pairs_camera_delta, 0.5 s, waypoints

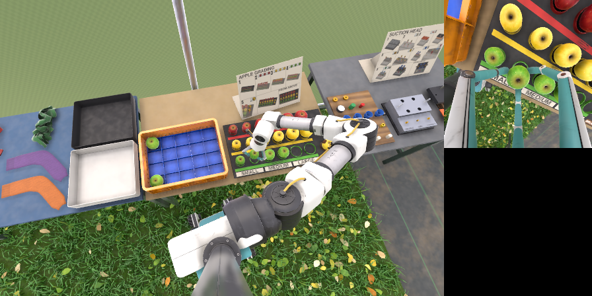R 183 35 1216, 0 36 93, 98 -17 6, 47, tips 0 -30 198, 25 16 199, -26 16 199. Base. Camera 1252, 0 -36 -93

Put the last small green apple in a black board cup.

position x=+12 y=+21 z=+54 rotation rx=+0.1 ry=+0.1 rz=-0.1 grip=-15 thumb thumb_x=+0 thumb_y=+24 thumb_z=-7 index index_x=-34 index_y=-19 index_z=-13 middle middle_x=+33 middle_y=-20 middle_z=-13 | base forward=+0 left=+0 turn_left=+0.0
